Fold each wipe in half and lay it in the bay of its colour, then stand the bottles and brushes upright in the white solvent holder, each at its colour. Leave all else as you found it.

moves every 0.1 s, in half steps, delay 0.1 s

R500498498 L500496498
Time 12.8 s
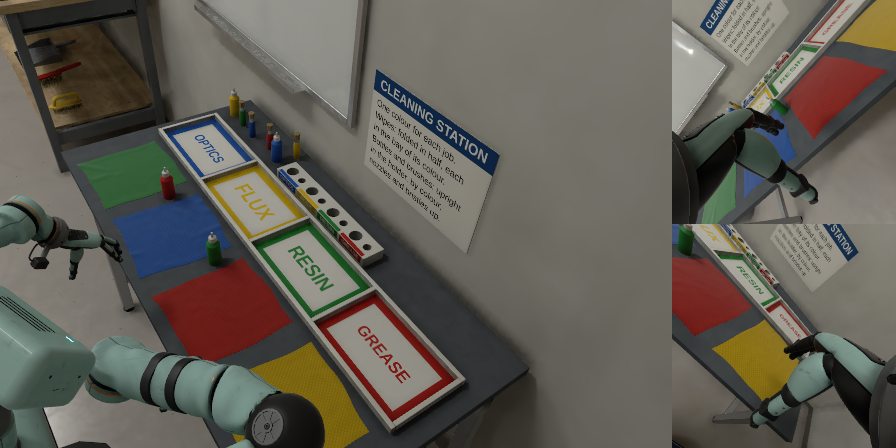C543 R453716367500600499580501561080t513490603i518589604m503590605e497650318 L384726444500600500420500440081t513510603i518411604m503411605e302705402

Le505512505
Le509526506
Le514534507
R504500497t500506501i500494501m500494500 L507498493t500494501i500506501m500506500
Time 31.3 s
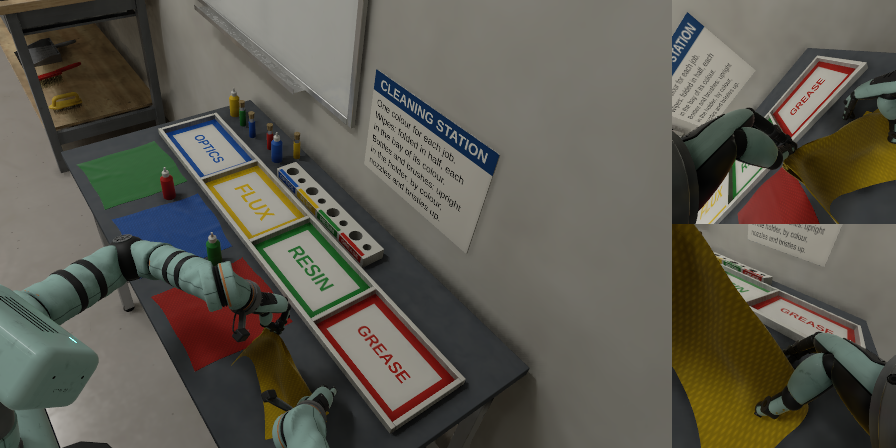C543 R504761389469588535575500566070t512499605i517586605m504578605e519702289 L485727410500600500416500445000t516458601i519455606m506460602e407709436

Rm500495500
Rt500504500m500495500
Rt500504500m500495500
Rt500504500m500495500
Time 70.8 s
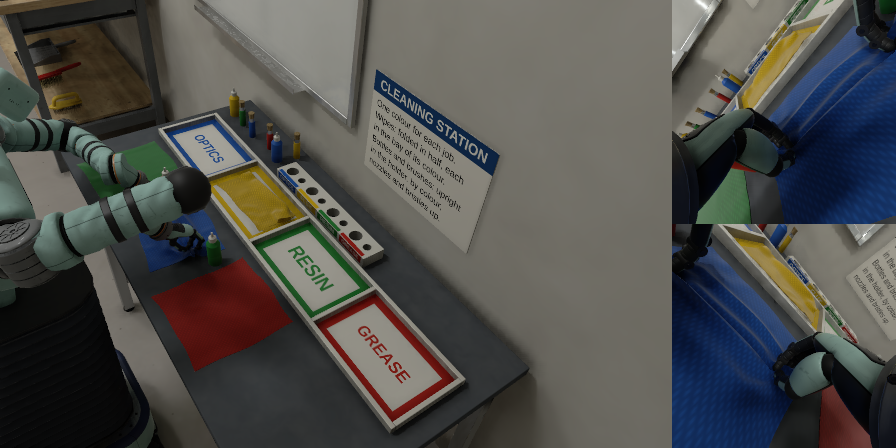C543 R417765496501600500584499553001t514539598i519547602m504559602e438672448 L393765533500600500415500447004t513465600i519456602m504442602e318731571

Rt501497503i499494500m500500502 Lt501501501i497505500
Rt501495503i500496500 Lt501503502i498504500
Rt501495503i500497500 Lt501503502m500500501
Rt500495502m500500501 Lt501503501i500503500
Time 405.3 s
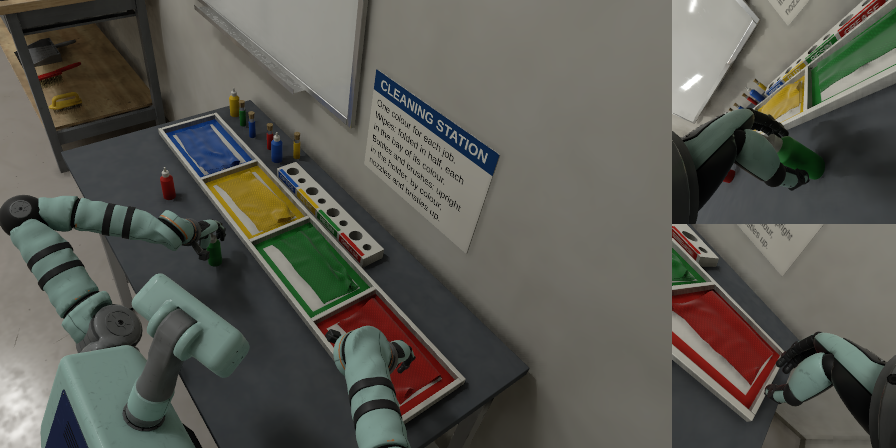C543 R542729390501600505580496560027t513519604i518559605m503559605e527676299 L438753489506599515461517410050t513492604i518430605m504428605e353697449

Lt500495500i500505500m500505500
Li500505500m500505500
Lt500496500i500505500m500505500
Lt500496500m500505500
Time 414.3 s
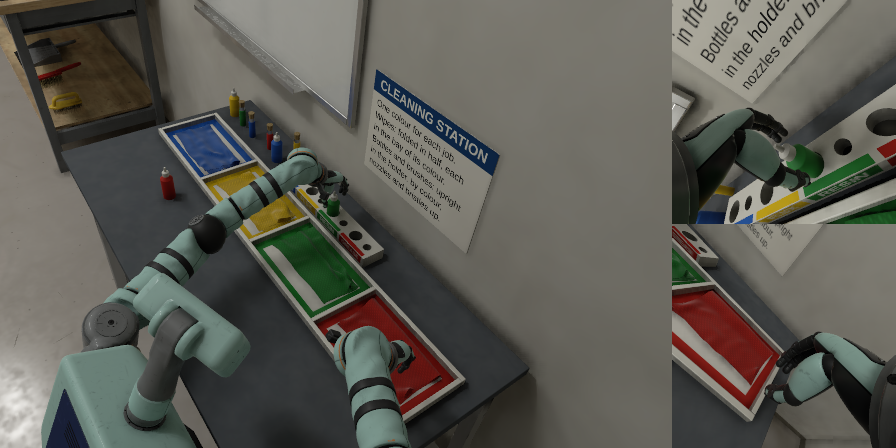C543 R542729390501600505580496560027t513519604i518559605m503559605e527676299 L514744535508599510432512428057t513496605i518426605m503426605e438723470

L477428488505496493500
L445444493506488491500e431498532
L418468496506480491500e400508540
L402486501503478495500
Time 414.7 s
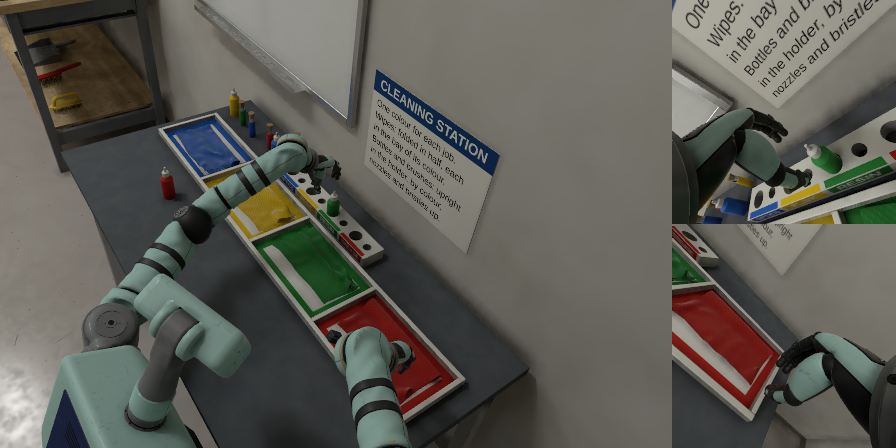C543 R543729390501600505580496560027t513519604i518559605m503559605e527676299 L506731534512598514438519424057t513496605i518426605m503426605e430719474

L402490507500478500500
L404492511496478501500
L405492513495478503500
L403494513495476505500
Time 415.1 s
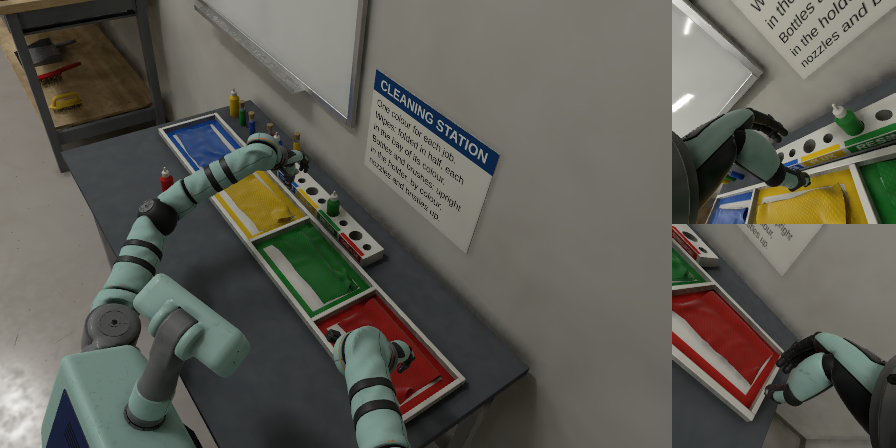C543 R542729390501600505580496560027t513519604i518559605m503559605e527677299 L485729537511598517452520415057t513496605i518426605m503426605e409720478

L403496513497476505500
L403496513496478503500
L403496513496478503500
L404496511496480503500
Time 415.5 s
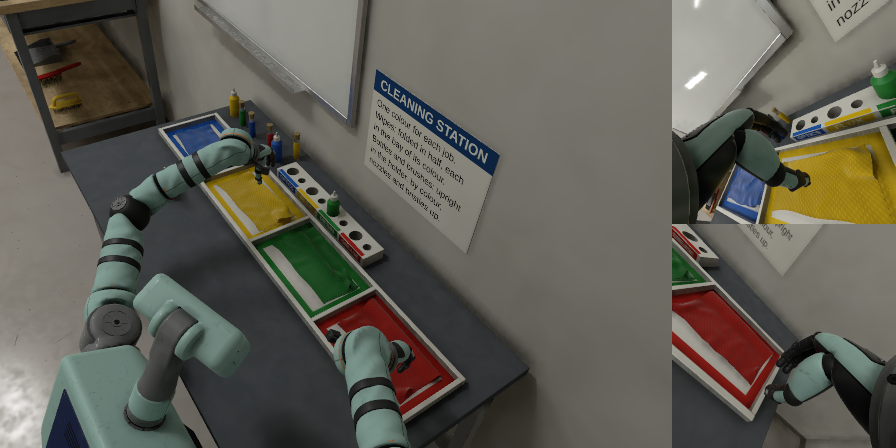C543 R542729390501600505580496560027t513519604i518559605m503559605e527677299 L463729540506599516467517407057t513496605i518426605m503426605e394717478

L406498511498482502500
L405498513498482502500
L405498513498484502500
L405498513500486500500
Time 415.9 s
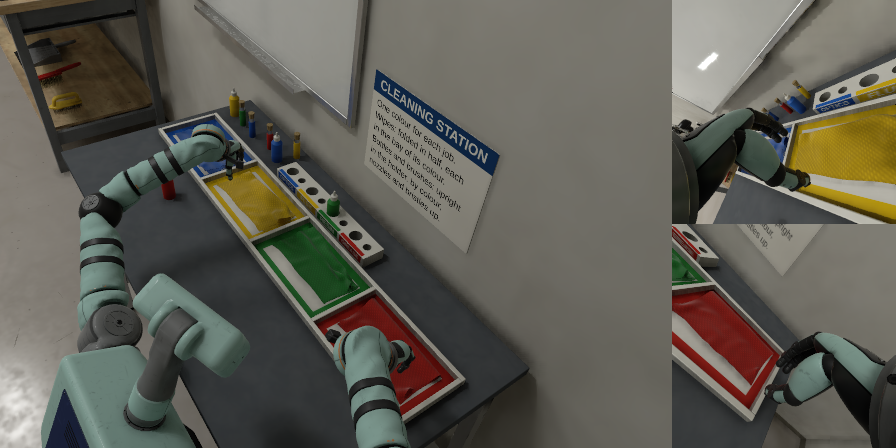C543 R542729390501600505580496560027t513519604i518559605m503559605e527677299 L442729543502599515480516403057t513496605i518426605m503426605e379713473

L405498513500488500500
L405500513500490500500
L407500514502490500500
L411500514502488500500
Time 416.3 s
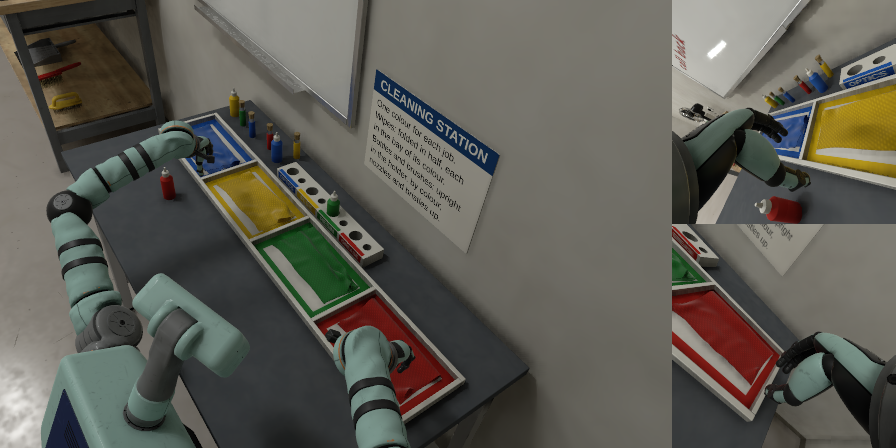C543 R542729390501600505580496560027t513519604i518559605m503559605e527677299 L421730547501599516489516402057t513496605i518426605m503426605e367706465

L415502513500490500500
L423502513500492500500e483494485
L433502511500492500500
L446502507500492500500
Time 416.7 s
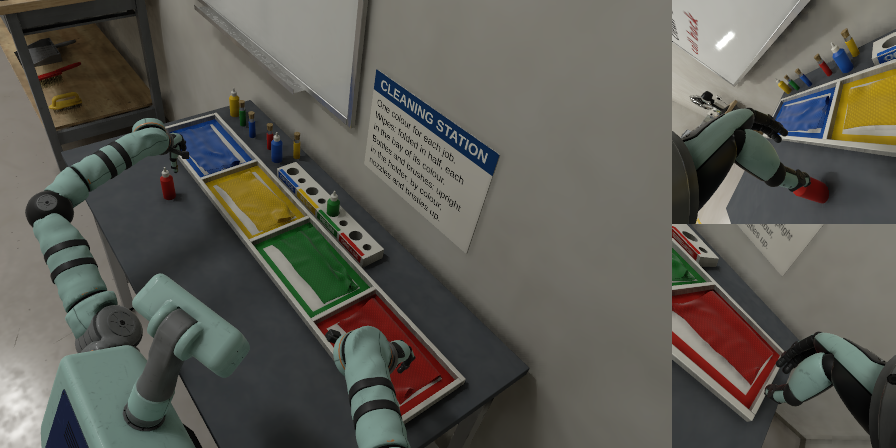C543 R542729390501600505580496560027t513519604i518559605m503559605e527677299 L403731550501599517496517401057t513496605i518426605m503426605e360702459

L454500505500492502500
L464498505
L474498503502496500500
L485498499
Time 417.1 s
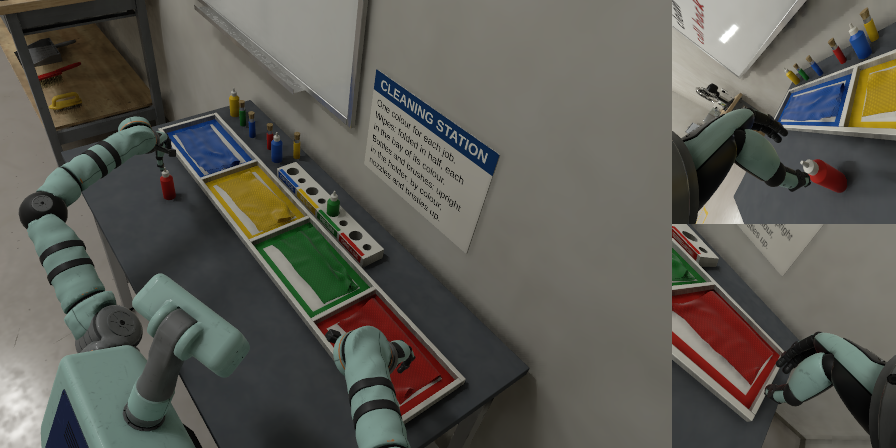C543 R542729390501600505580496560027t513519604i518559605m503559605e527677299 L394732552500599517500517401057t513496605i518426605m503426605e358700456

hold
hold
hold
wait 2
L502496500
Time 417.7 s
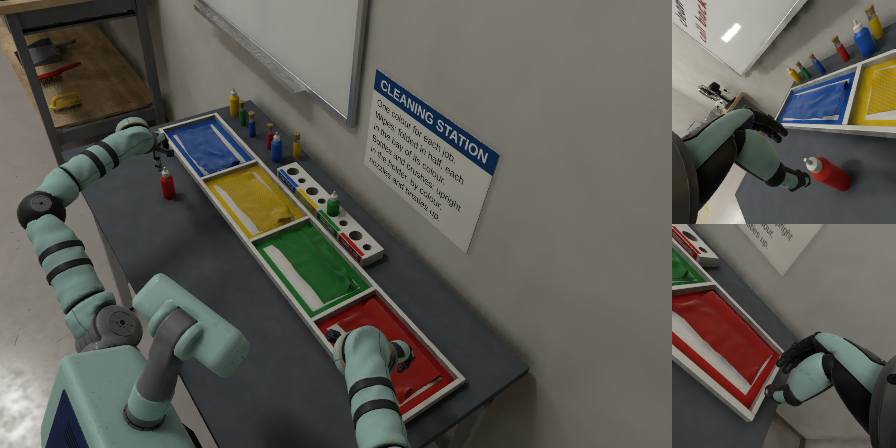C543 R542729390501600505580496560027t513519604i518559605m503559605e527677299 L393733552500599517501517401057t513496605i518426605m503426605e358700456

hold
L502496498
hold
hold
L499512496
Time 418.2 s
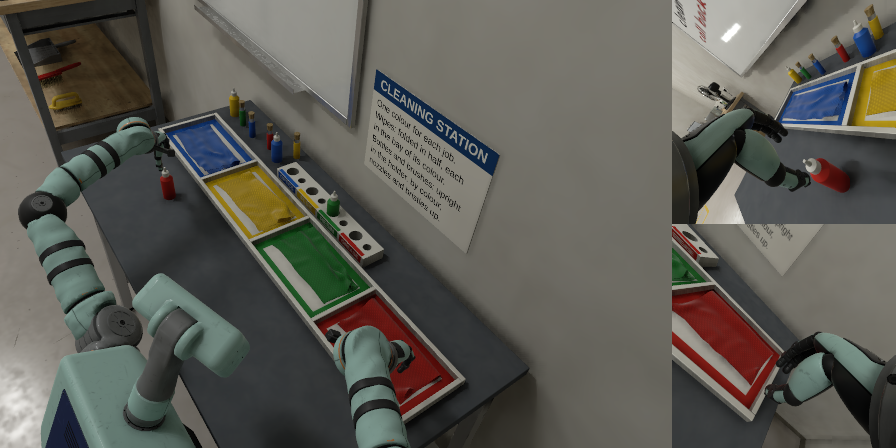C543 R542729390501600505580496560027t513519604i518559605m503559605e527677299 L393733552500599517501517401057t513496605i518426605m503426605e358700456

L499532496
L499544496
L502548498
L502548498
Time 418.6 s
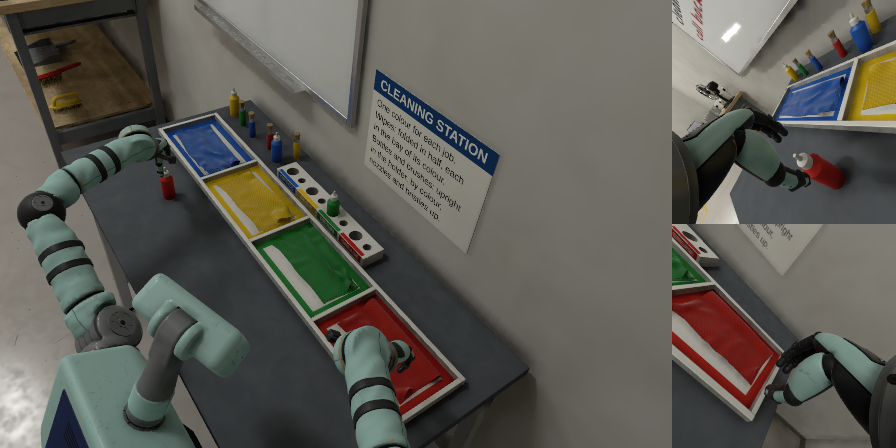C543 R542729390501600505580496560027t513519604i518559605m503559605e527677299 L393739552500599517501517401057t513496605i518426605m503426605e358700456

L499548496
L499540496
L499528496
L500514498
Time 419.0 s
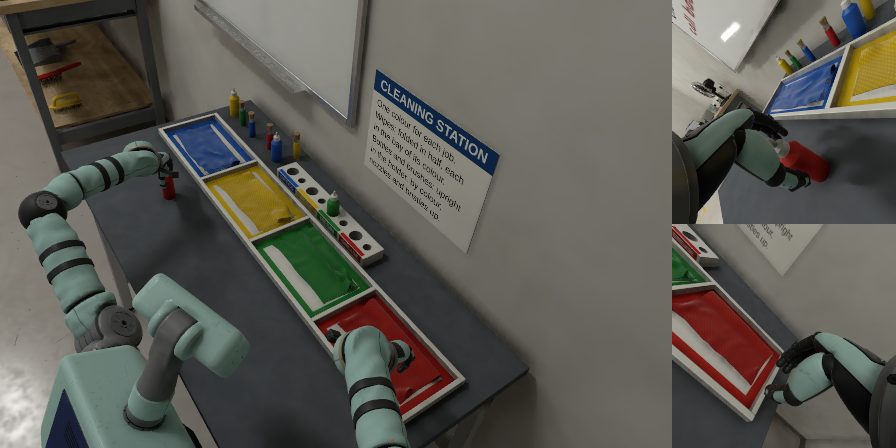C543 R542729390501600505580496560027t513519604i518559605m503559605e527677299 L393751552500599517501517401057t513496605i518426605m503426605e358700456

hold
hold
hold
Lt500495500i500506500m500505500
hold
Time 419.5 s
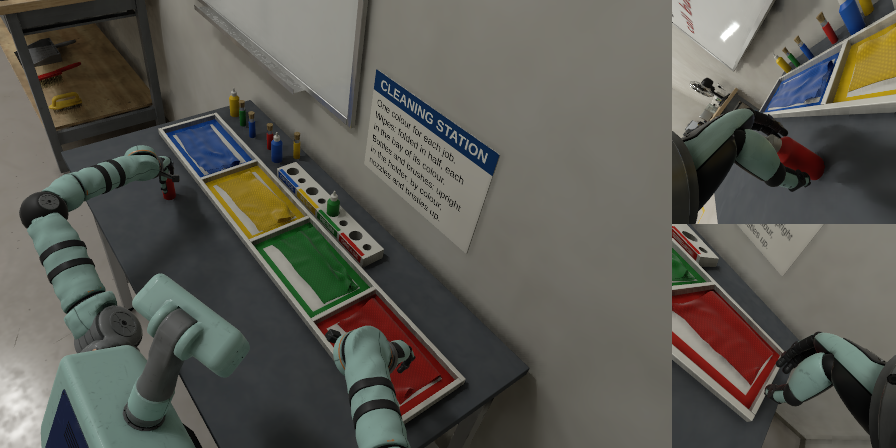C543 R542729390501600505580496560027t513519604i518559605m503559605e527677299 L393753552500599517501517401057t513496605i518427605m503426605e358701456

Li500506500m500505500
Lt500496500i500505500m500505500
Lt500496500i500505500m500505500
Lt500496500i500505500m500505500
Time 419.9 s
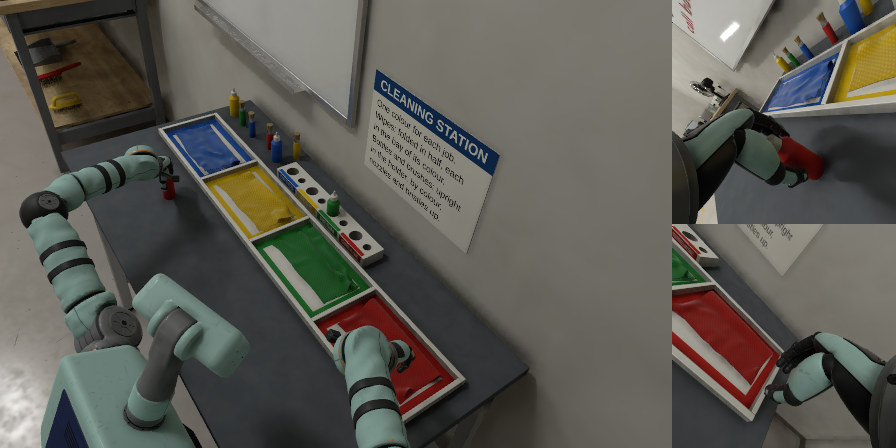C543 R542729390501600505580496560027t513519604i518559605m503559605e527677299 L393753552500599517501517401044t513490605i518434605m503433605e358701457

Lt500496500i500505500m500505500
Lt500496500i500505500m500505500
Lt500496500i500504500m500505500
Lt500495500i500504500m500505500
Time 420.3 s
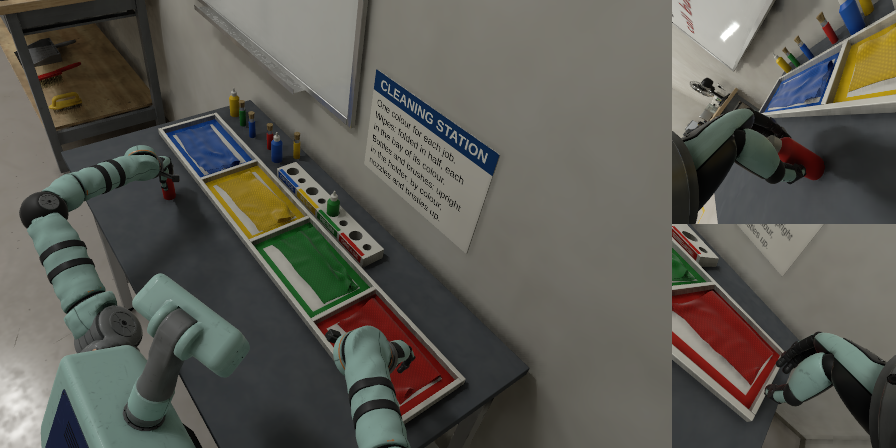C543 R542729390501600505580496560027t513519604i518559605m503559605e527677299 L393753552500599517501517401033t513486605i518440605m503439605e358701457

Lt500500499i500499500m500502500
L499496496t500494499i500503499
Lt501487497i500507498m501503498
Lt501482497i500511498m501505498
Lt501484497
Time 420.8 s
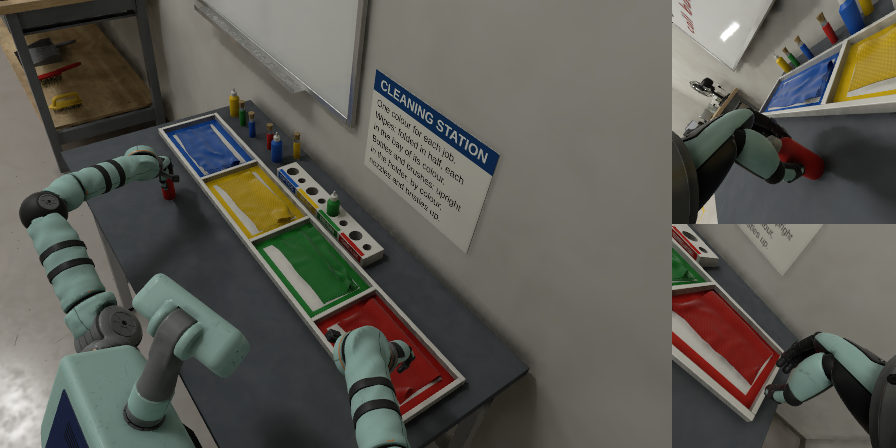C543 R542729390501600505580496560027t513519604i518559605m503559605e527677299 L393753552500599517501517401030t513484604i518441605m503441605e358701456

Lt501484497m500506499
Li499511497m500506498
hold
hold
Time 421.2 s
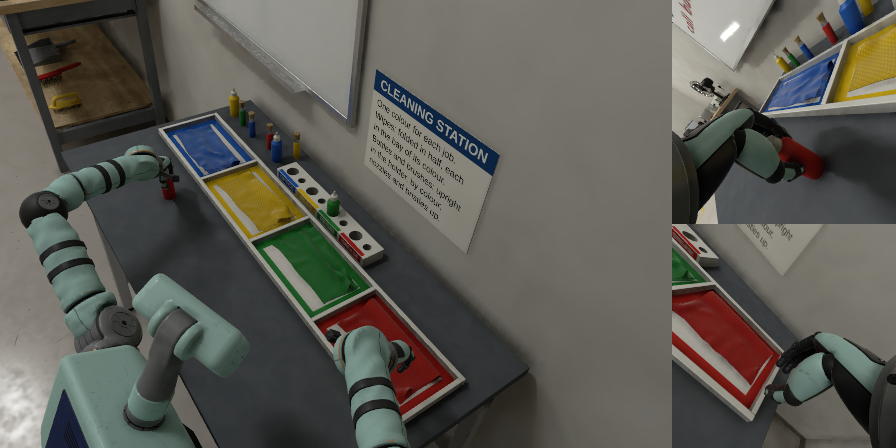C543 R542729390501600505580496560027t513519604i518559605m503559605e527677299 L393753552500599517501517401029t513483604i518442605m503441605e358700456

L500480498
L500466498
L503454495500500500500
L511446494500502500500
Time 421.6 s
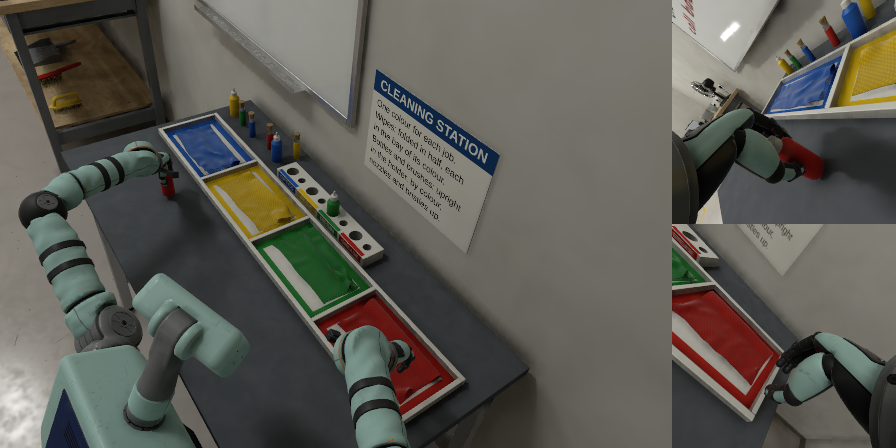C543 R542729390501600505580496560027t513519604i518559605m503559605e527677299 L394749552500599517501517401029t513484604i518442605m503442605e358700456

L530448488500506500500
L549454480500510500500
L568464474500512500500e509514515
L581474468500516500500
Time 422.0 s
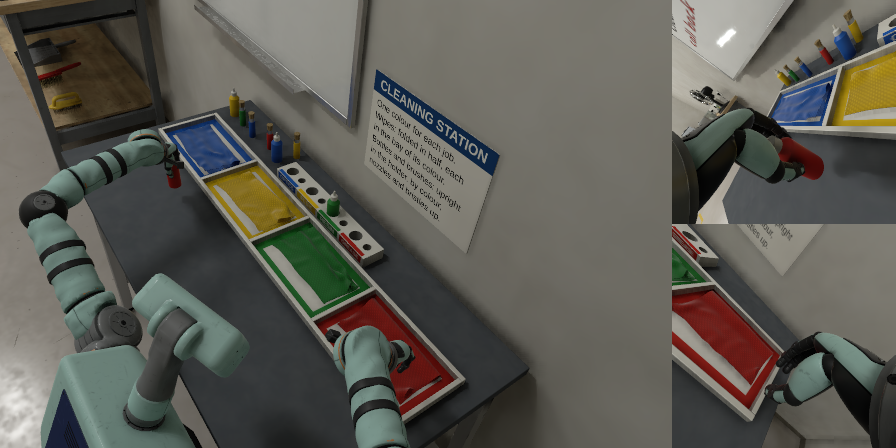C543 R542729390501600505580496560027t513519604i518559605m503559605e527677299 L402739549500599517496517401029t513484604i518442605m503442605e358700456

L585482465500520500500
L586490462500520500500
L586494462500520500500
L586494460500520498500
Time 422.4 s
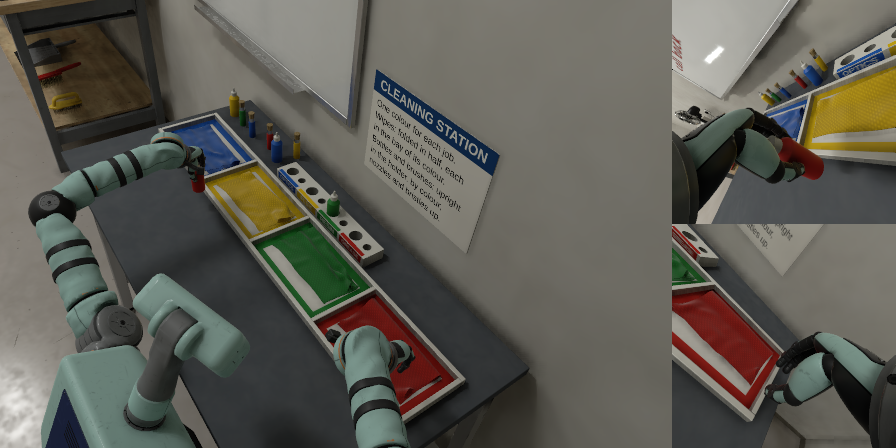C543 R542729390501600505580496560027t513519604i518559605m503559605e527677299 L421736542502599516482517403029t513484604i518442605m503442605e361702459

L584494459500520498500
L586494458500520498500
L586494458500518500500
L585496457500516500500
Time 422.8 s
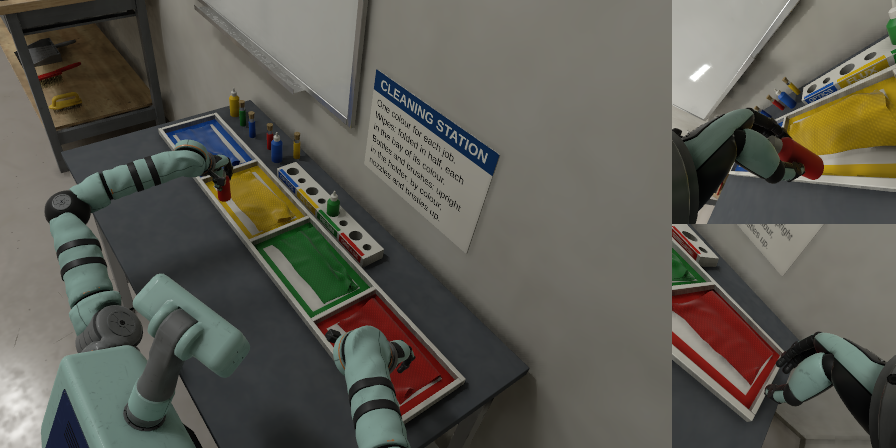C543 R542729390501600505580496560027t513519604i518559605m503559605e527677299 L441736534505599516467516407029t513484604i518442605m503442605e366706465

L585496457500516498500
L586494458500518498500
L586496460498518500500e565524532
L586496462500516500500e567522528
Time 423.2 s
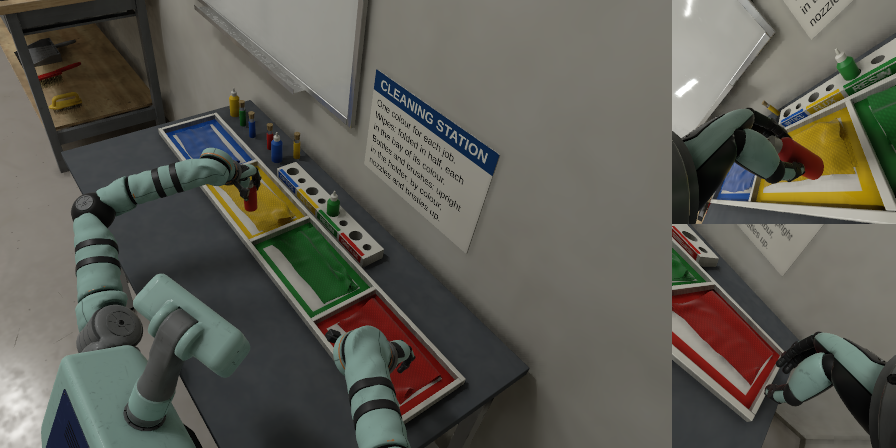C543 R542729390501600505580496560027t513519604i518559605m503559605e527677299 L460736525507599514456516412029t513484604i518442605m503442605e376712472

L586494462500516500500e570526525
L587496464500518500500
L589496466500518500500
L589498468500518500500t502483496
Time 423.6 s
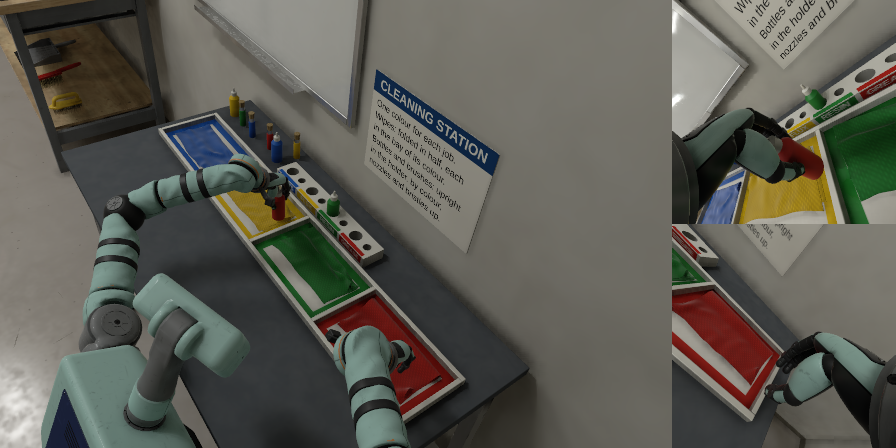C543 R542729390501600505580496560027t513519604i518559605m503559605e527677299 L480736517508599513444515418029t513484604i518442605m503442605e391717477

L590498470500518498500
L588498470500518498500
L589500474500516500500
L589500478500516500500
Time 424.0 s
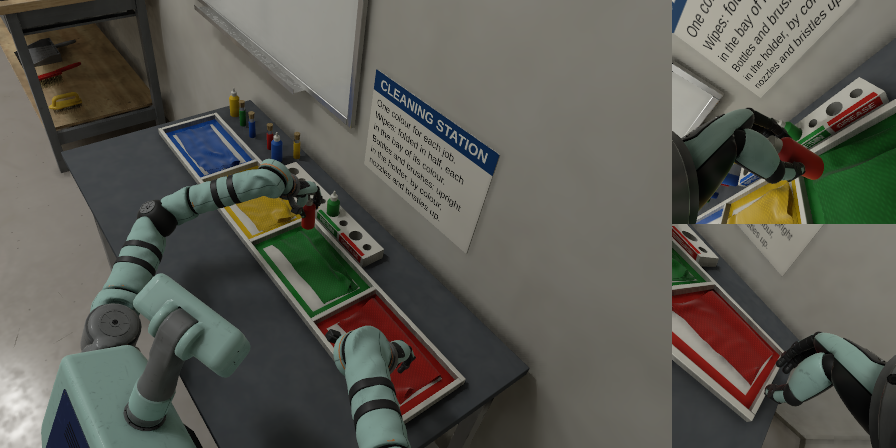C543 R542729390501600505580496560027t513519604i518559605m503559605e527676299 L500736511509599510434514426029t513484604i518442605m503442605e408721478

L585502485500516500500
L574502493500512500500
L564506504500510498500
L555508511502508498500
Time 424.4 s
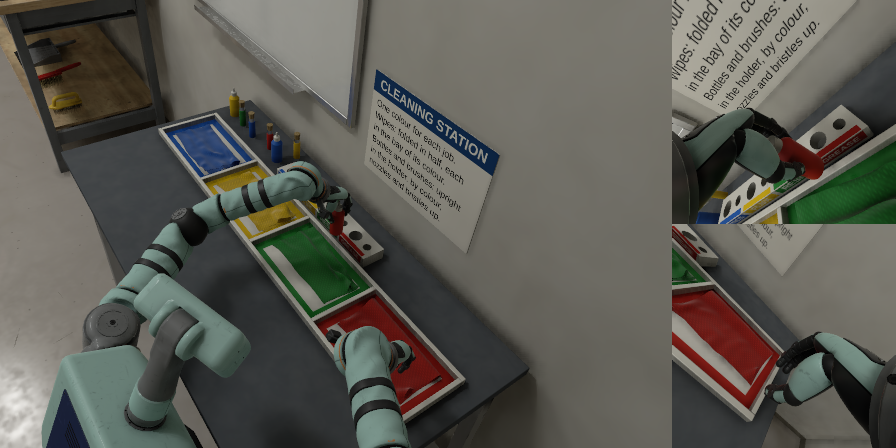C543 R543729390501600505580496560027t513519604i518559605m503559605e527676299 L519737509509599508426512434029t513484604i518442605m503442605e427722475

L545510513502506500500
L535510513502504500500
L525506511500504498500
L516504509
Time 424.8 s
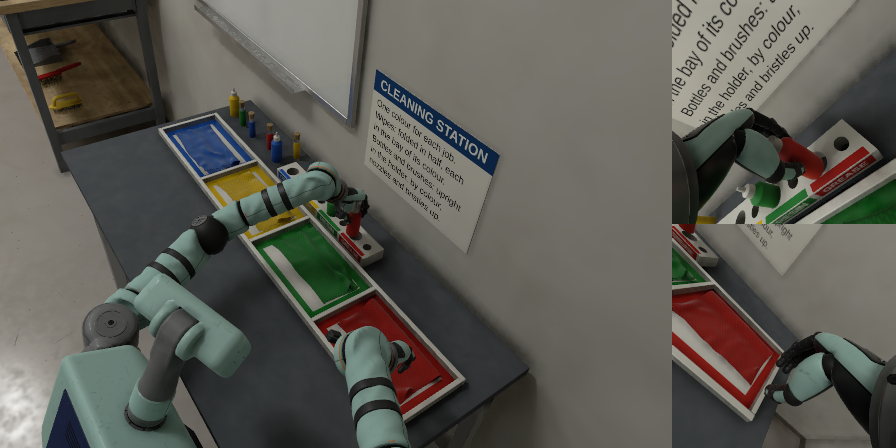C543 R543729390501600505580496560027t513519604i518559605m503559605e527676299 L529740512509599507423512437029t513484604i518442605m503442605e439723470

L507502505502500500500
L500498500502500500500
hold
hold
hold
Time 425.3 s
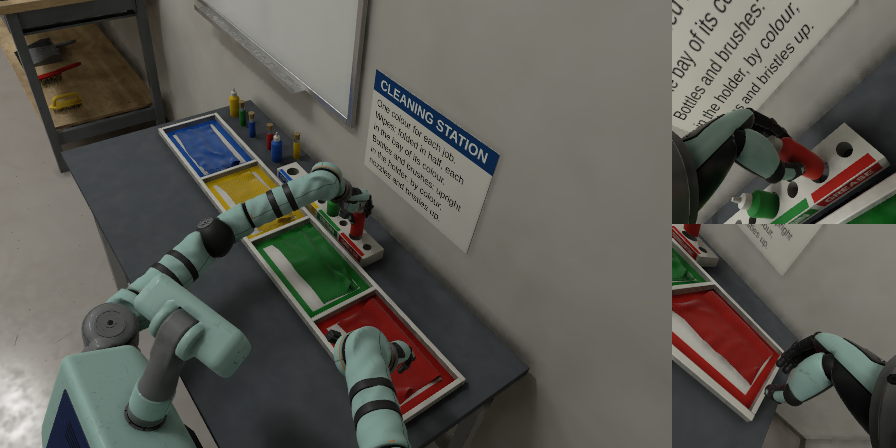C543 R542729390501600505580496560027t513519604i518559605m503559605e527676299 L531741513510599507422512438029t513484604i518442605m503442605e443722467

hold
L493496497
hold
hold
hold
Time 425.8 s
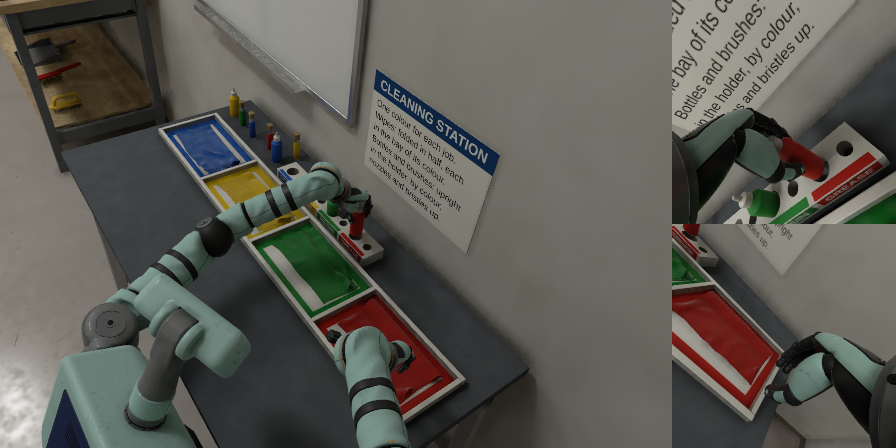C543 R542729390501600505580496560027t513519604i518559605m503559605e527677299 L530741513510599507422512438029t513484604i518442605m503442605e443722468

L496500499
L496504499
L498506498500500498500
L497508496
L495510497
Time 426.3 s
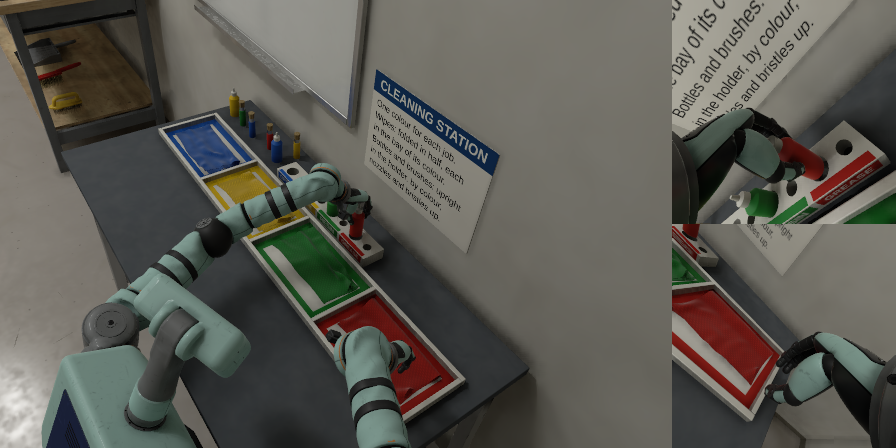C543 R543729390501600505580496560027t513519604i518559605m503559605e527677299 L531742513510599507423513438029t513484604i518442605m503442605e442723468

L496510499
L498510498
L497514496
L497516496
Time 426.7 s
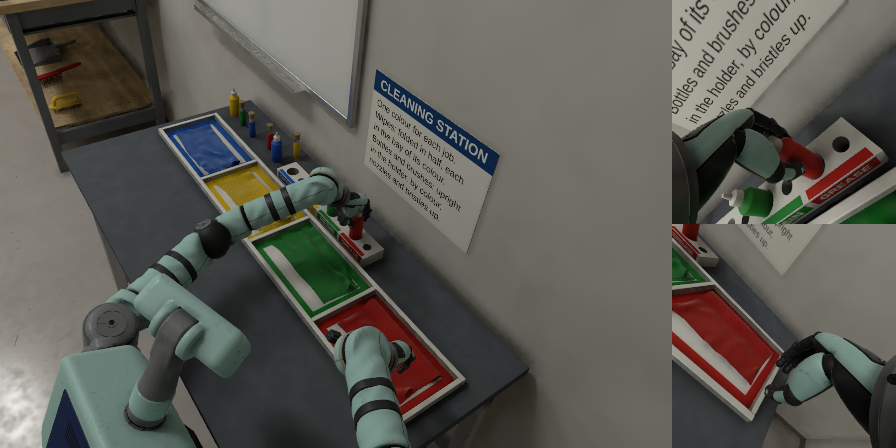C543 R542729390501600505580496560027t513519604i518559605m503559605e527677299 L530746513510599507423513438029t513484604i518442605m503442605e441725469

L497516496
L497514496
L495512497
L495508497
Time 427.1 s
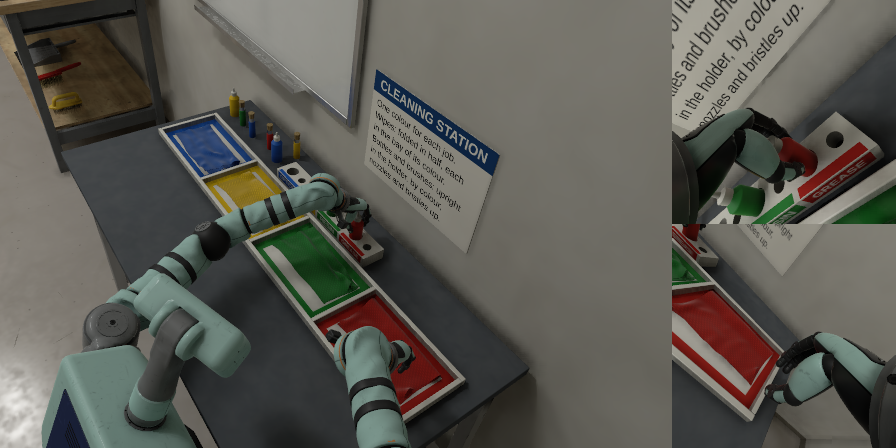C543 R543729390501600505580496560027t513519604i518559605m503559605e527677299 L530750513510599507423513438029t513484604i518442605m503442605e440728469

L497502496
hold
L497498496
hold
hold
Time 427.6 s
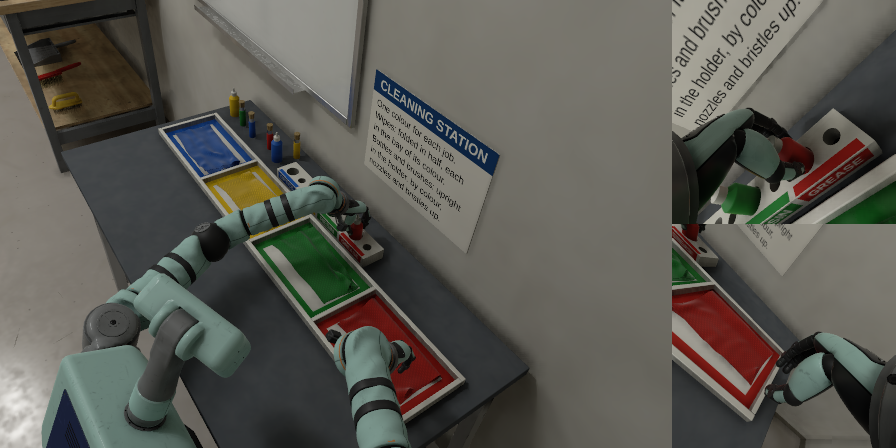C543 R542729390501600505580496560027t513519604i518559605m503559605e527676299 L530752513511599507423513438029t513484604i518442605m503442605e440729470

Lt501491499i500505499m500502500
Lt499500500i500501500m500501500
Lt500501500i500499500m500499500
Lt500501500i500498500m500498500
Lt500501500i500498500m500497500
Lt500502500i500497500m500497500
L498496498t500508500i500491500m500491500
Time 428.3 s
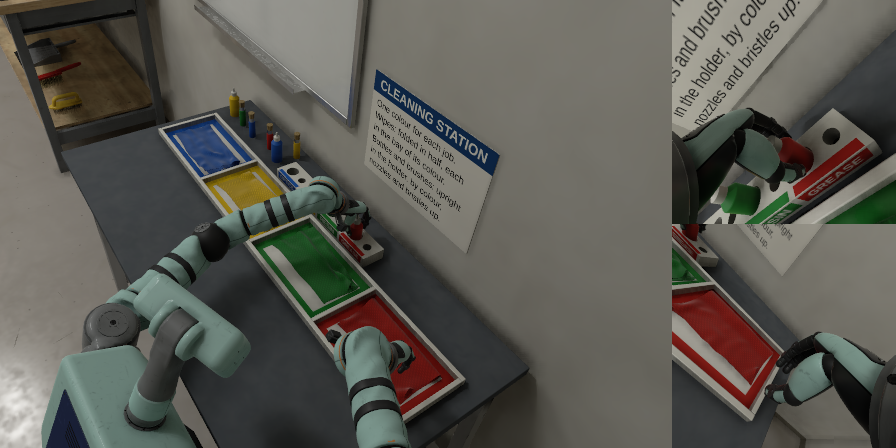C543 R542729390501600505580496560027t513519604i518559605m503559605e527677299 L530752513510599507423513438034t513486605i518440605m503439605e440729470

Lt500508500i500489500m500490500
Lt500505500
hold
hold
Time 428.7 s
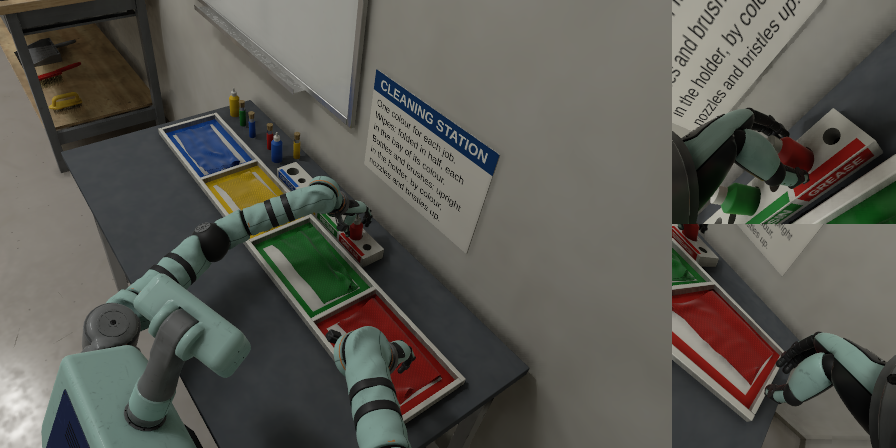C543 R542729390501600505580496560027t513519604i518559605m503559605e527677299 L530752513510599507423513438051t513493605i518429605m503429605e440729470

hold
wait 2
R504496489 L497478496
R510496478e511518485 L497456496
R518494466e517528474 L495438493
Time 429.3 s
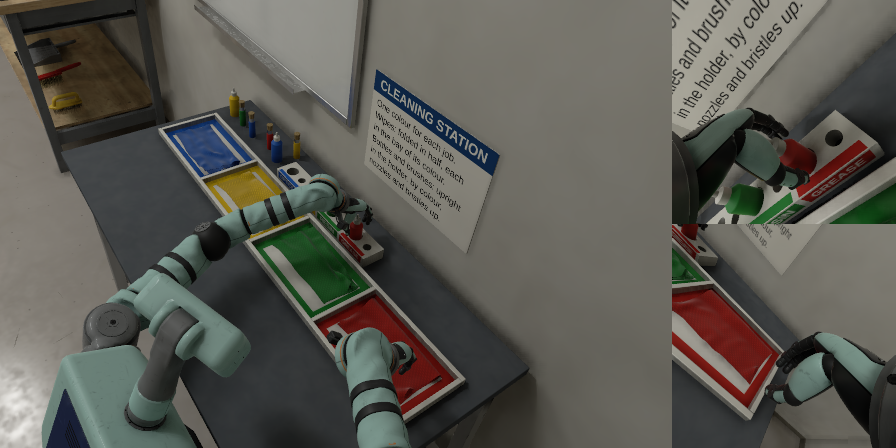C543 R543729389501600505580496560027t513519604i518559605m503559605e527677298 L530749513510599507423513438053t513493605i518428605m503428605e440728469

R522494459500500498500e516532468 L492428491
R524494458e514532467 L491422485502500500500
R522496459500502498500e512534467 L491430475
R522496459e510532467 L499452455502498500500
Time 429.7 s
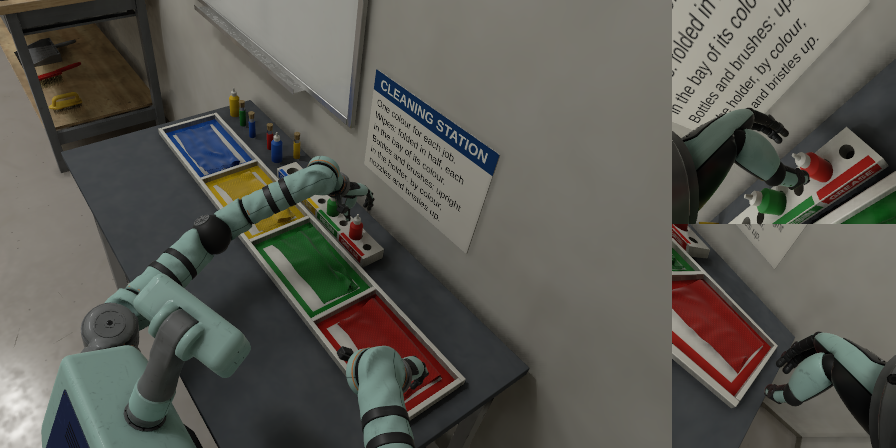C543 R549728380502600505580495560027t513519604i518559605m503559605e530683290 L529734511511599508423513438053t513493605i518428605m503428605e442720468

R524494458499500496500e508532468 L509474433502496500500
R524494458e506532470 L513484424500496500500
R522494459498500498500e505530473 L516490427e513492491
R516494468e502522481 L513494442498498500500
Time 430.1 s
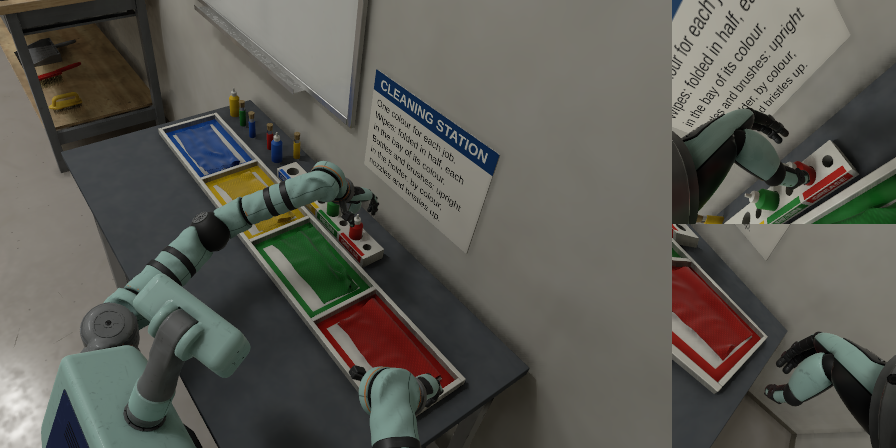C543 R554728371504600504580494559027t513519604i518559605m503559605e531691281 L532728497511599509424514436053t513493605i518428605m503428605e441718468

R510494480500500498500e502514489 L506496460
R504496491 L502498481
L499496494
L496498499
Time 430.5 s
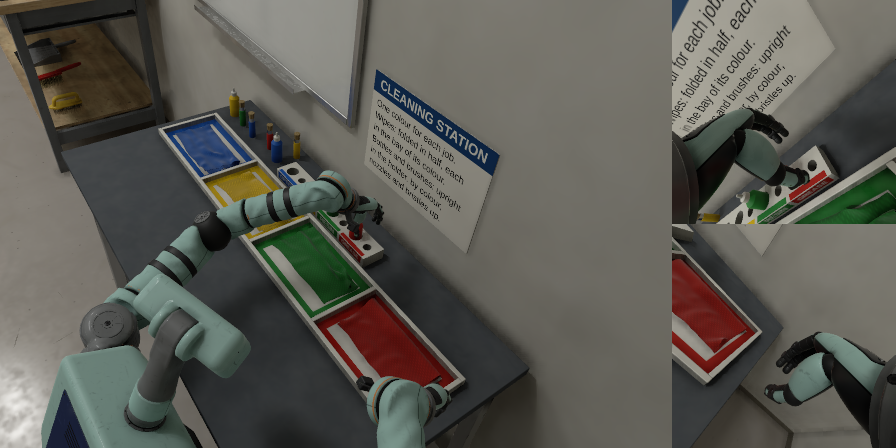C543 R557727367505600504580494559027t513519604i518559605m503559605e531695277 L534728490510599509425514435053t513493605i518428605m503428605e442717467

hold
hold
B500504500
B501511500
